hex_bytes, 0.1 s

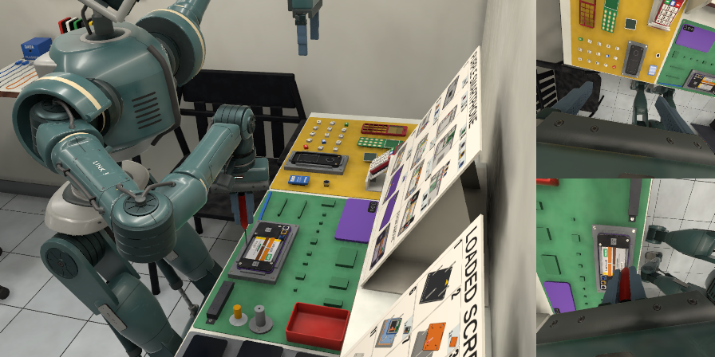R -92 653 951, 0 100 0, -100 0 -1, 14. L 70 439 1368, 0 100 0, -29 0 -96, 110. Base. Camera 759, -3 51 86, 100 7 0

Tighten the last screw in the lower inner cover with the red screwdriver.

82B8268008017FF593FFF800800800800800800000800800800
